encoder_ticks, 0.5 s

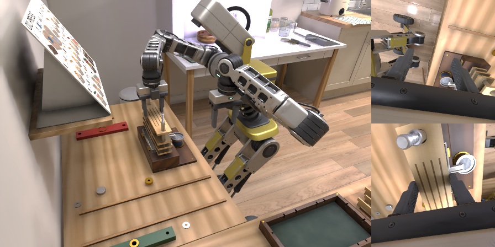R joints 114 -1 -97 70 -64 91 -22, 439 66 982, 0 0 -100, -100 -2 0, 55. L joints 140 77 -97 134 -52 111 -26, 241 280 1023, 0 0 -100, 100 2 0, 67. Torso joints 300. Base. Camera 650 957 1539, -30 -77 -56, -94 35 2
3350,2037,940,2842,1314,3087,1803,55,3640,2927,939,3568,1458,3312,1751,67,300,0,0,2048

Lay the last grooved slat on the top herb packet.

3331,2043,929,2864,1300,3064,1813,46,3640,2927,939,3568,1457,3312,1751,67,300,0,0,2048
